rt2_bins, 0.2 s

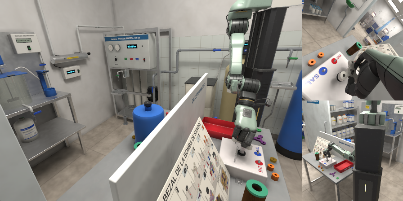R 303 645 122, 15 -4 -99, 34 94 1, 15, tips 23 32 129, 24 78 131, 8 54 75, -14 52 67. Base. Camera 670 1204 576, 4 -92 -38, -100 -3 -5

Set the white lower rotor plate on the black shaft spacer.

0 128 128 126 128 128 128 254 128 128 128 128 128 128 128 128 128 128 128 128 128 128 128
